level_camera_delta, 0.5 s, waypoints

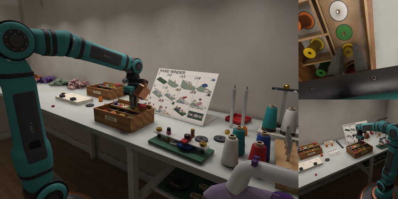R -88 332 1069, 0 100 0, 60 0 80, 19. Base. Camera 1220, 0 26 96, 100 1 0

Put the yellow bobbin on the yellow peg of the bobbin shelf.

R499494501500500500515 B500500500
